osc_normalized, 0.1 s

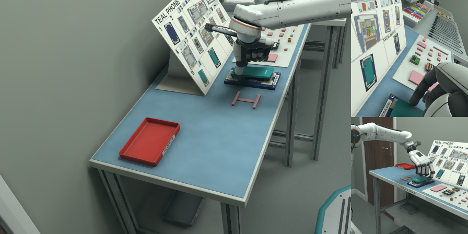R 624 -35 30, 17 0 -99, 0 -100 0, 29, tips 24 34 158, 23 104 164, 9 64 90, -14 61 80, -31 60 73. Base. Camera 300 976 710, 41 -66 -63, -90 -41 -15

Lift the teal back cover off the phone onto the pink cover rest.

[0.000, 0.001, 0.004, 0.000, 0.000, 0.000, 0.79, -0.002, -0.016, 0.003, -0.004, 0.014, 0.005, 0.000, 0.000, 0.000, 0.000, 0.000, 0.000, -0.003, 0.000, -0.007, 0.000, 0.000, 0.000]
